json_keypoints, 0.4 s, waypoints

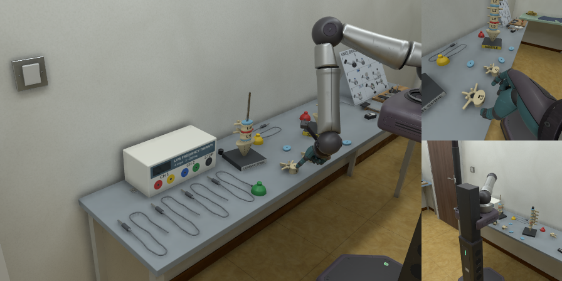R 368 170 60, 53 6 -85, 12 -99 0, 43, tips 16 7 125, 15 86 125, 6 43 74, -10 40 66, -21 39 60. Base. Camera -308 1357 817, 62 -63 -46, -70 -72 4
{"arm": {"points": [305.0, 162.9, 161.8, 364.6, 201.6, 60.2, 372.0, 139.3, 60.1], "thumb": [15.6, 7.2, 124.7], "index": [15.1, 86.4, 125.3], "middle": [6.1, 43.4, 74.2], "ring": [-9.8, 40.4, 66.1], "little": [-21.3, 39.2, 59.6]}, "base": [0.0, 0.0, 0.000]}

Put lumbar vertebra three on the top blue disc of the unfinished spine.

{"arm": {"points": [335.5, 167.5, 119.9, 395.2, 206.2, 18.3, 402.5, 143.9, 18.3], "thumb": [15.5, 7.2, 124.8], "index": [15.1, 86.3, 125.9], "middle": [6.1, 43.7, 73.9], "ring": [-9.8, 40.7, 65.4], "little": [-21.1, 39.5, 59.6]}, "base": [0.0, -0.1, 0.000]}
